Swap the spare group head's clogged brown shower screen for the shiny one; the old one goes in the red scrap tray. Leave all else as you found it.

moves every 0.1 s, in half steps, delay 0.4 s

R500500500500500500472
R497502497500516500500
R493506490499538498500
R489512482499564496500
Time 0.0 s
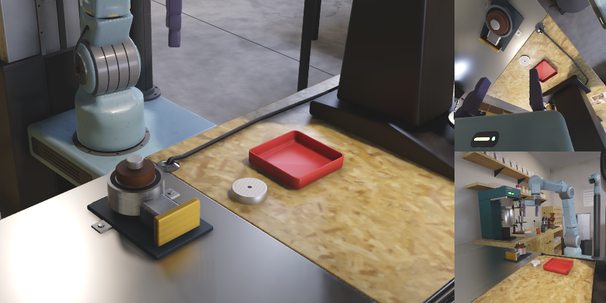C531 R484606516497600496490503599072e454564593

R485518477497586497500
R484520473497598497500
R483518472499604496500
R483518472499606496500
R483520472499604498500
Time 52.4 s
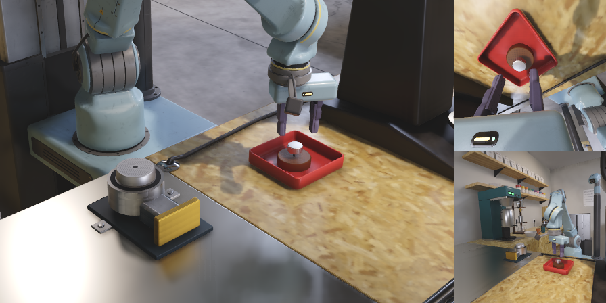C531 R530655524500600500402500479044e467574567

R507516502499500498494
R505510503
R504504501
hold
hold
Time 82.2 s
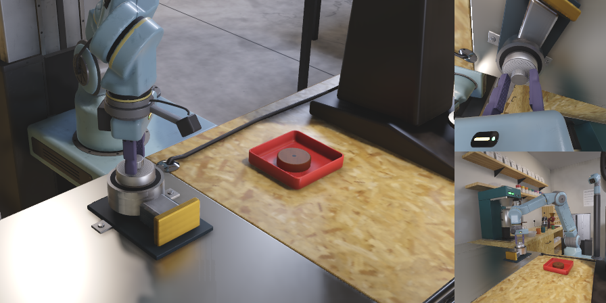C531 R472651486500600500506500400034e469576564

R510500512500388500500
R506500515501388502500
R504500515500388500500
R501500516500390500500
R496500514500394500500
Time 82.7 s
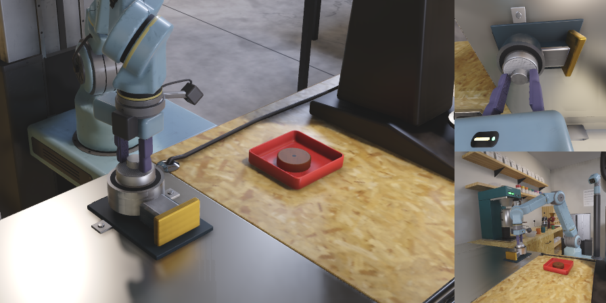C531 R475651488500600500590500456034e463574565

R496500514500394500500
R491498513500396500500
R490500509500398500500
R488500508500396500500
R487500506500398500500
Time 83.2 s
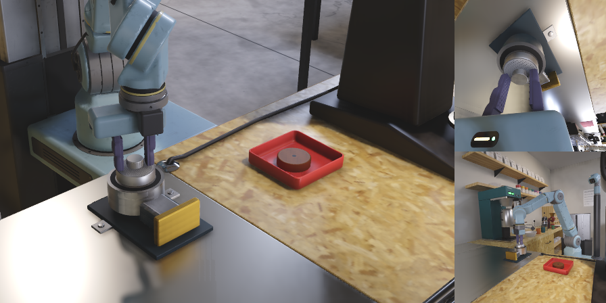C531 R475651492500600500584500555034e457572567

R486500502500398500500
R485500500500396500500
R487500498502398499500
R486500496500396500500
R487502491500398500500
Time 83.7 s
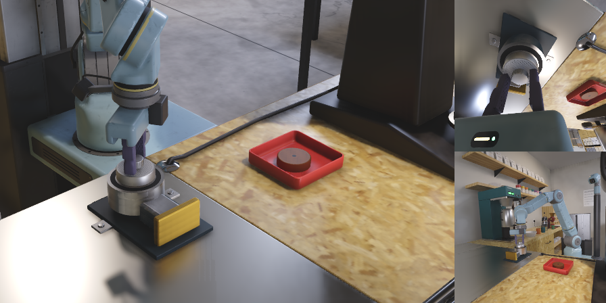C531 R472651494500600500502500600034e452571568

R490500493500406500500
R494500493500444500500
hold
R502500499500498500500
hold
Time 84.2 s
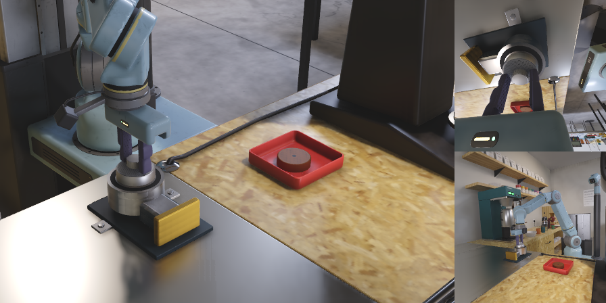C531 R468651492500600500421500561034e447572566

R500500500500500500495
R503500497
R507500496500500500485
R505500496
hold
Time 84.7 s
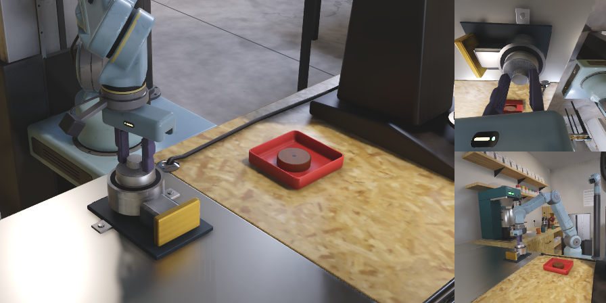C531 R468651492500600500416500554032e446572566

hold
R502498499500510500500
R503498503500544500490
R506498505500580500500
R509498504500598500500
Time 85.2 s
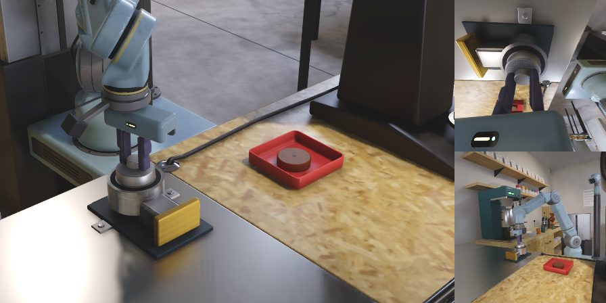C531 R469651491500600500416500554023e447572565

R509498504500602500500
R511498501500604500500
R510498499500606500500
R512498497500606500500
R511498495500604500500
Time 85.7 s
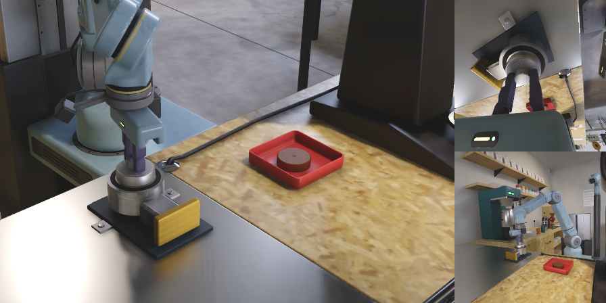C531 R470651493500600500470500595023e450572567

R510498493500602500500
R508498491500604500500
R505498490501604502500
R505498488501604502500
R502498487498604501500
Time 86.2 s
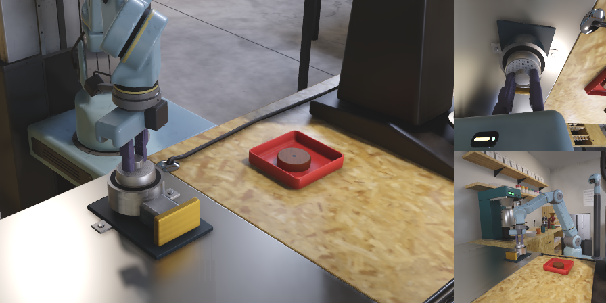C531 R473651492500600500564500577023e456572567

R500498487498608501500
R498498486499610502500
R494498487499612502500
R493498490501610502500
R491498490501610502500
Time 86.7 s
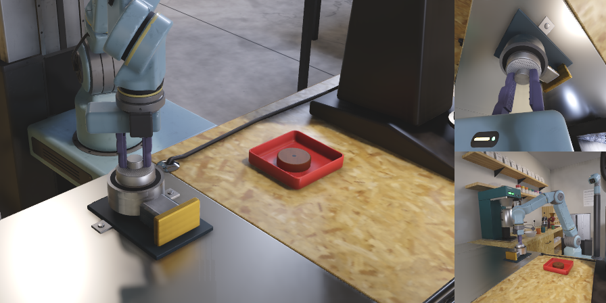C531 R474651490501600500600499499023e460573566

R490498493501610502500
R488498495501610502500
R489498497501610502500e516504499
R489498499501602502500
R490498501500596500500
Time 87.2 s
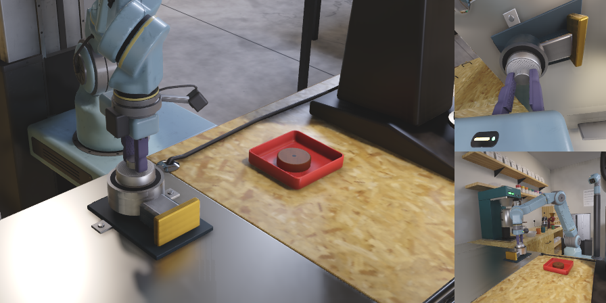C531 R473651487501600500542500409023e467575565

R490498503500588500500
R492498502500578500500
R493498504500570500500
R495498504500562500500
R495498504500554500500
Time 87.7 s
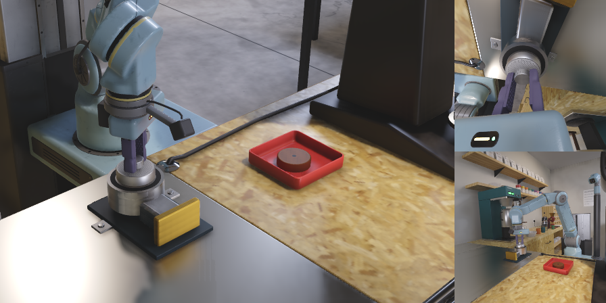C531 R470651487500600500451500413023e472576565

R497498503500544500500
R499498502500536500500
R498498501500524500500
R498498501500512500500
hold
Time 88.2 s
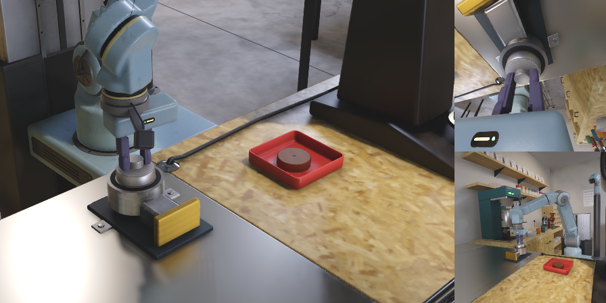C531 R469651488500600500414500450023e477577566

hold
R500498500500502500517
hold
hold
R500500500
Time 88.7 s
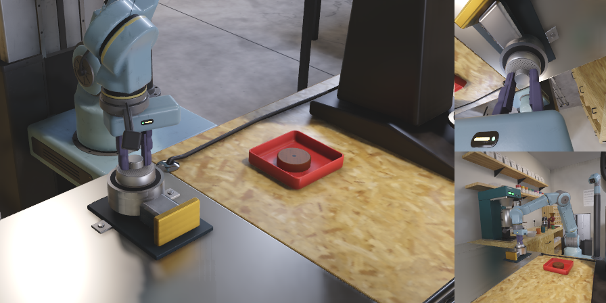C531 R469651489500600500409500459023e478578566

R500498500
R495492497
R493482496500500500532
R493468498
R497454505498500501500
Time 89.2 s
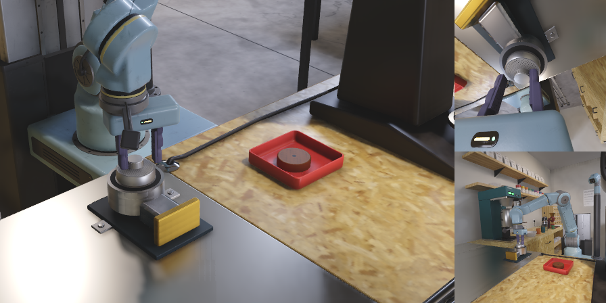C531 R469650488500600500408500460040e478578567

R498440515491500498500
R498430528482500497500
R495430541476500497500
R494440545474500495500
R494452543476500495500
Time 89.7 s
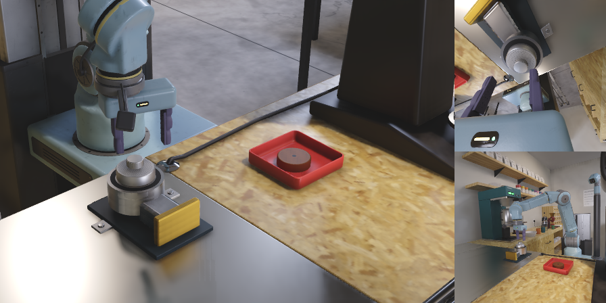C531 R468642489500600499408500460067e476576568

R494464537480500495500
R497476526487498498500
R498484515491500498500
R498492507496500499500
hold
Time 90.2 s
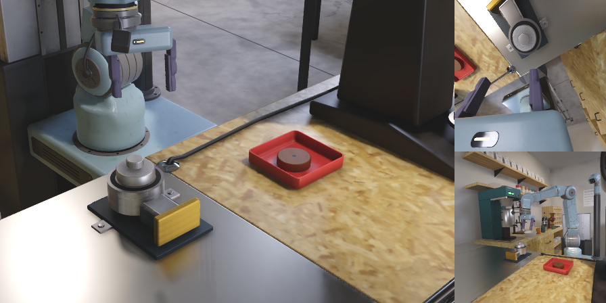C531 R466625501505597475408495461072e458564594

hold
hold
hold
hold
hold
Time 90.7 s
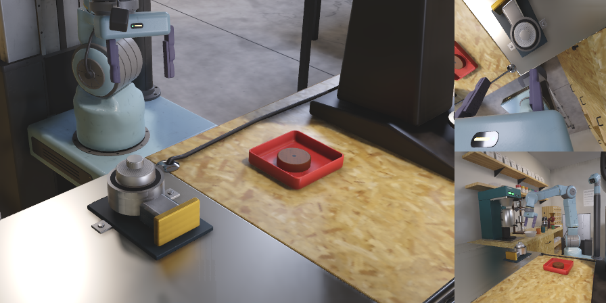C531 R466623503506596471408494460072e453563598

hold
hold
hold
hold
hold
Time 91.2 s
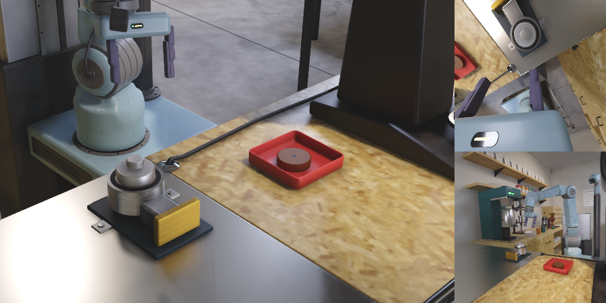C531 R466623503506596471408494461072e453563598

hold
hold
